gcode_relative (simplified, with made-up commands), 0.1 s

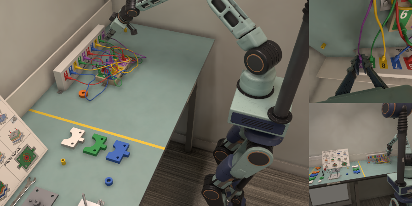R 791 -182 1007, 61 -20 -77, -2 96 -26, 10. Base. Camera 27 1138 1928, 27 -69 -68, -93 -36 0

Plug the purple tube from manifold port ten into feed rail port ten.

G91 G1 X0.0 Y0.0 Z0.0 A0.0 B0.0 C0.0 S0.0
